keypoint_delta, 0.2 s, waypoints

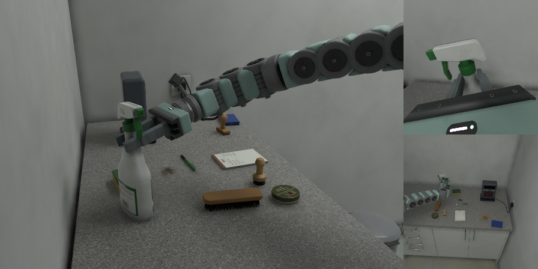R -173 291 745, -79 26 -55, -57 0 82, 35. Base. Camera 471, -1 34 94, 100 1 0

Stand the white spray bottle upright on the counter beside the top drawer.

R501483500485501519512502482 B501500500
